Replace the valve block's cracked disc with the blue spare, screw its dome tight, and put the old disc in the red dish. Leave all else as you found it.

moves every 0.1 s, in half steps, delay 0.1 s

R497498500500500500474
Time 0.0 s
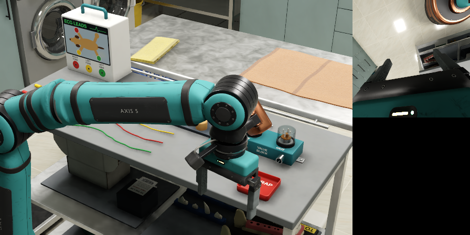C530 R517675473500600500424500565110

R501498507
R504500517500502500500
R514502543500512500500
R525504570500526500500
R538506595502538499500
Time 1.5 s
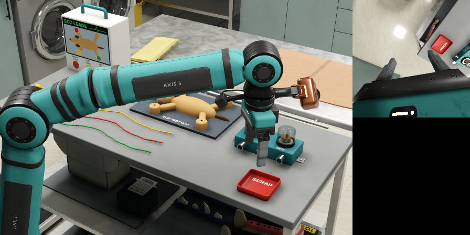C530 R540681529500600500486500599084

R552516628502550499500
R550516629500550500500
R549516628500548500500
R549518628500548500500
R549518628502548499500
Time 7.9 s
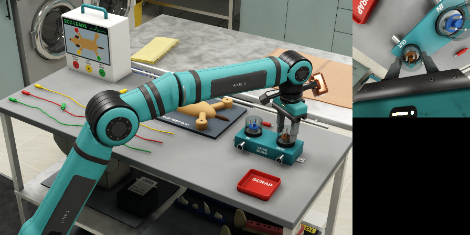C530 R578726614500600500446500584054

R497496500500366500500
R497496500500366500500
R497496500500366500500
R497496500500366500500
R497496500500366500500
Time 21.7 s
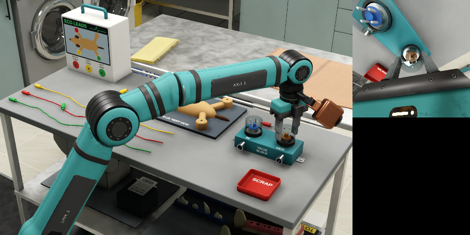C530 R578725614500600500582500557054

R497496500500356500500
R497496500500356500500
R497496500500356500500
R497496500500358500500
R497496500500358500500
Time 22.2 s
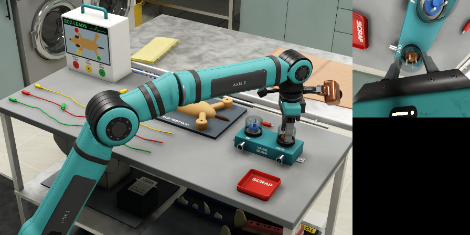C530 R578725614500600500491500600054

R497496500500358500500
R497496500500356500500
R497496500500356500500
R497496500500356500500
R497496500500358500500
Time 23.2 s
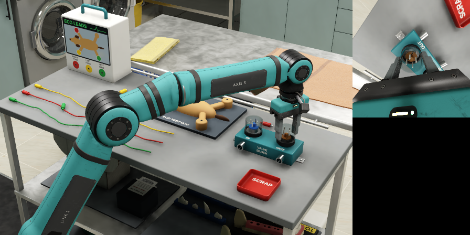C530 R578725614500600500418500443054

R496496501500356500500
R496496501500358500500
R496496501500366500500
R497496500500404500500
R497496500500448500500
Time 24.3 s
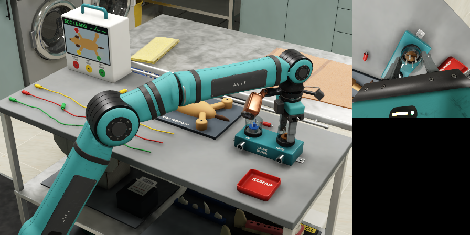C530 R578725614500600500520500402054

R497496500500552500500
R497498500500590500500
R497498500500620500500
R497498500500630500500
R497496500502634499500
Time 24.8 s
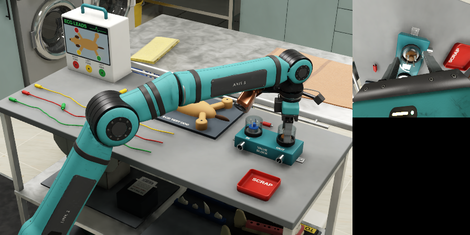C530 R578725614500600500477500403063

R497496500502634499500
R497496500502634499500
R497496500500634500500
R497498500500634500500
R497498500500634500500
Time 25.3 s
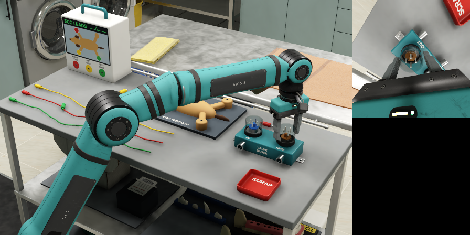C530 R578724614500600500407500464063

R497496500502634499500
R497496500502636499500
R497496500500636497500
R497498500499628498500
R497496500499590498500
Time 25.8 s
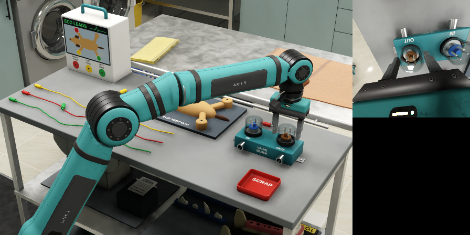C530 R578725614500600500419500559063

hold
R497496500502516499500
hold
hold
hold
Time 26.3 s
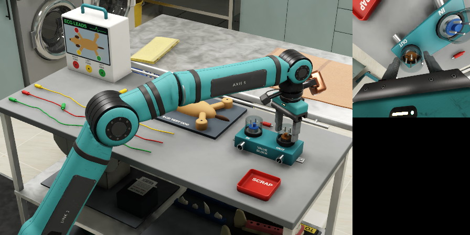C530 R578725614500600500449500586063

R497498500500494500481
R497496500500484500500
R497496500499448498500
R497496500499410498500
R497496500499380498500
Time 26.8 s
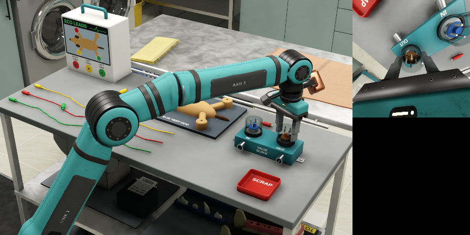C530 R578725614500600500440500580054

R497496500499368498500
R497494500499366498500
R497494500499366498500
R497494500499366498500
R497494500499366498500
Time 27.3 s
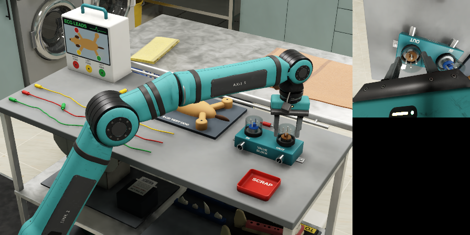C530 R578725614500600500400500501054

R497494500499366498500
R497494500499366498500
R497494500499366498500
R496494501499366498500
R496494501500366500500
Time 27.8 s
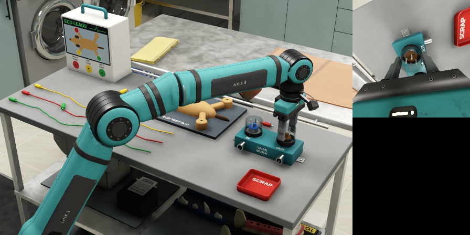C530 R578724614500600500444500417054

R496494501502372499500
R497494500502410499500
R497496500500452500500
hold
hold
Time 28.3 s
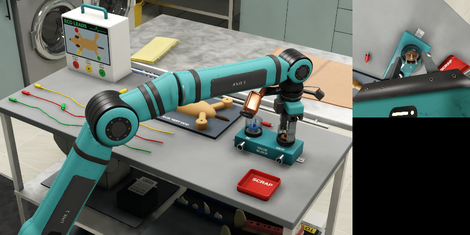C530 R578724614500600501518501402054

hold
hold
R497488500
R497478500
R497458500
R494444499
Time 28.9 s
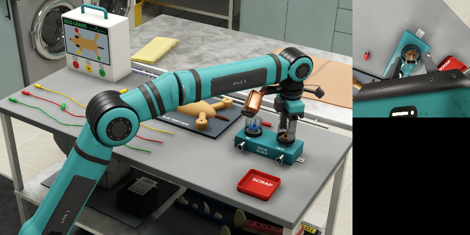C530 R578722614500600500519500402054

R478438495
R457442488
R424458479
R401476472
R384498468
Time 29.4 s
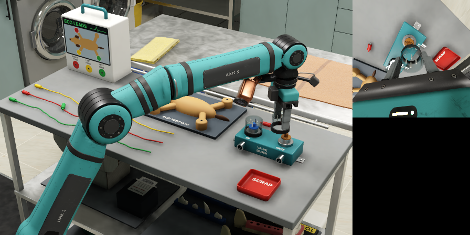C530 R570712612500600500519500402054

R381518467
R385542469
R397564470
R414582476
R437594482
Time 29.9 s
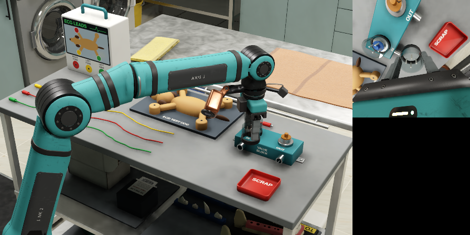C530 R547719606500600500519500402054

R460590489
R478578495
R489554499
R494534499
R497516500
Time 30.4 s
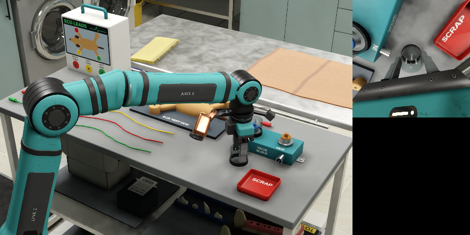C530 R541736604500600500519500402054

hold
hold
R497498500
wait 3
R497498500500500500516
hold
hold
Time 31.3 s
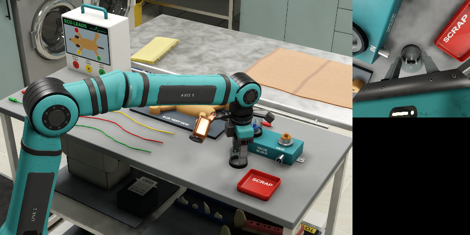C530 R541738604500600500519500402055

hold
R497494500
R497486500
R498474501
R501446502
R507416502
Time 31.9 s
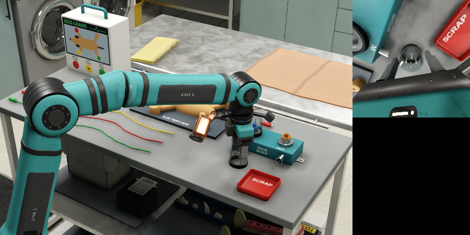C530 R541736604500600500519500402070

R532400508
R562398517
R597420528
R617444534
R630474537
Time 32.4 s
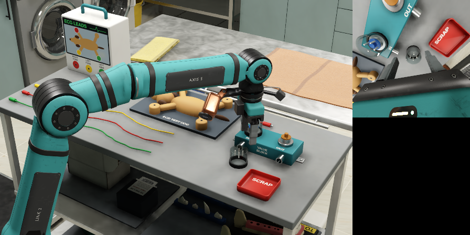C530 R549718606500600500519500402070

R633498537
R613524532
R587546525
R551552515
R523544507
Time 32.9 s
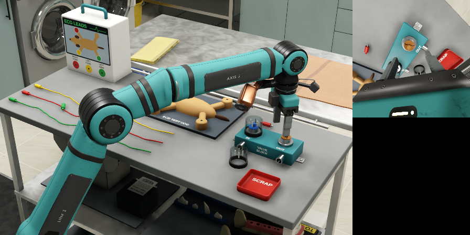C530 R575719614499600500519500402070

R507528502
hold
R497502500
hold
hold
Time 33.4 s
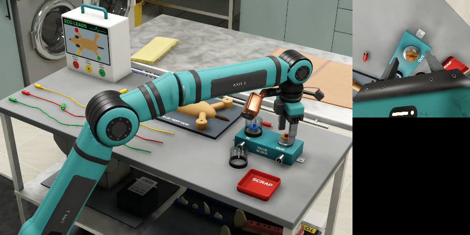C530 R578725614500600500519500402070

R497496500500500500460
R497496500500500500460
R497496500500500500460
R497498500500500500472
hold
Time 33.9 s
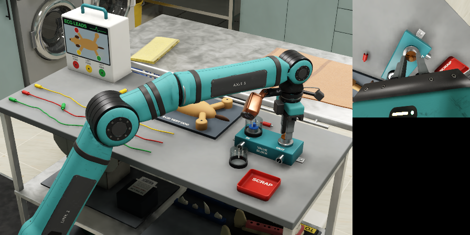C530 R578725614500600500519500402018

hold
R497496500
R497492500499500498497
R497484500
R493466495500502500500
R487452484502504499500
R473444460502508499500
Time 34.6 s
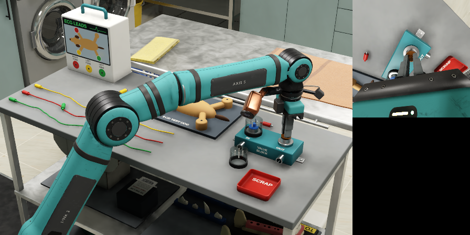C530 R578723614500600500519500402011

R456446433502510499500
R440458407500510500500
R432474393500510500500
R428494388500508500500
R428510388500510500500
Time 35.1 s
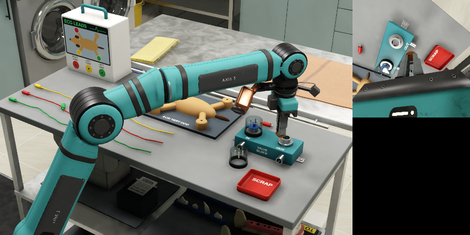C530 R569714600500600501513500401011

R431528391498510501500
R434544396498510501500
R444562414498508501500
R457572434500508500500
R473566460
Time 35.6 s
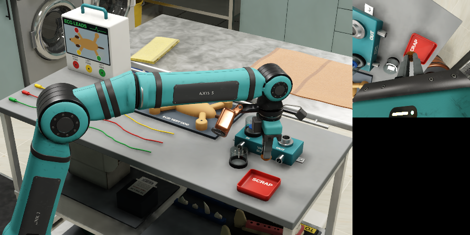C530 R556721578500600501506501400011

R485552478
R494530492497502500500
hold
hold
R497498500500500500500
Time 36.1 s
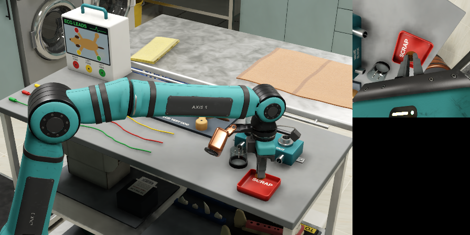C530 R553732573500600500503500400011

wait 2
R497504500
R497514500
R497528500
R497536500
R497532500
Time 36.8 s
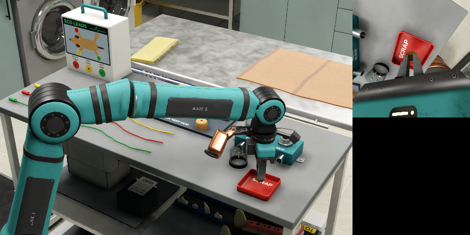C530 R553734573500600500503500400011

R497524500
R497512500
hold
hold
R498500501500500500525
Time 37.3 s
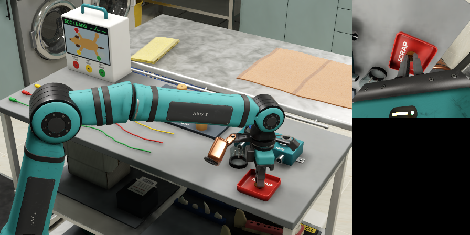C530 R552739573500600500503500400011

hold
hold
hold
R497494500
R497484500
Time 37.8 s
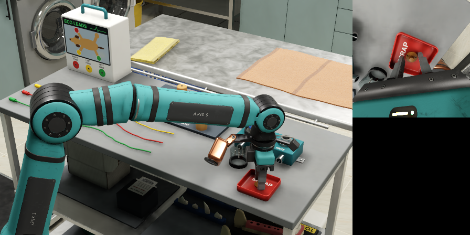C530 R553739573500600500503500400036

R496470501
R489442506500498500500
R481418515500494500500
R462406536500488500500
R441410558500482500500
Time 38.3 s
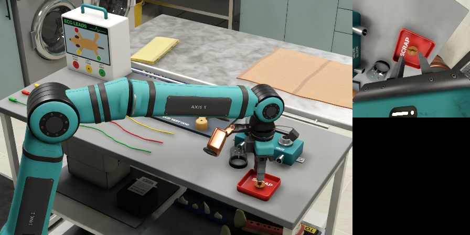C530 R551730575500600500505500400036

R422428578500480500500
R411446590500480500500
R404466595500480500500
R401478597502478499500
R401486597502478499500
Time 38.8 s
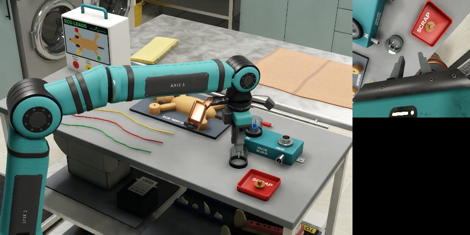C530 R535718592500600499519499402036

R400490599500478500500
R400492599501478502500
R401494597501478502500
R407492592501478502500
R417492582501482502500
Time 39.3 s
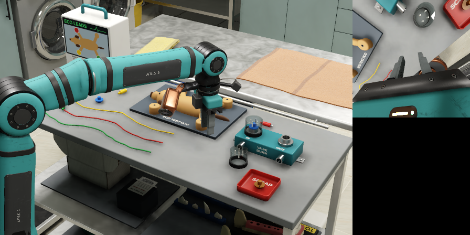C530 R514716612501600500535499406036

R436494564501486502500
R455496544
R475498523
hold
hold
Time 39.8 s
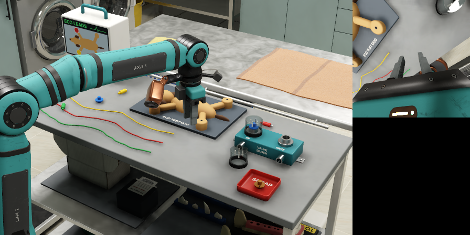C530 R504716623500600500542500409036

hold
R489498509
R478498520
R454500542500502500500
R435500563500506500500
R414502582500508500500
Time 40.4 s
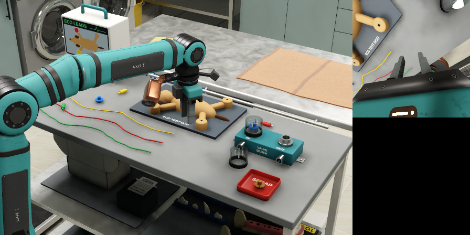C530 R501716627500600500542500409036

R403504593500508500500
R397506598500508500500
R397506601500508500500
R397506601502508499500
R397506601503508500500
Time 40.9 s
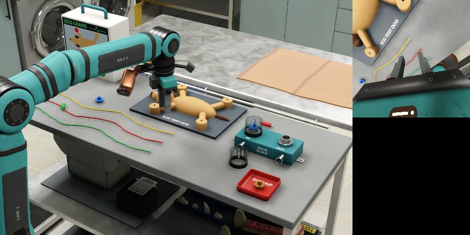C530 R482717645500600499536499407036

R397508601503508500500
R397508601501508502500
R397510601501508502500
R397510601501506502500
R398512600501506502500
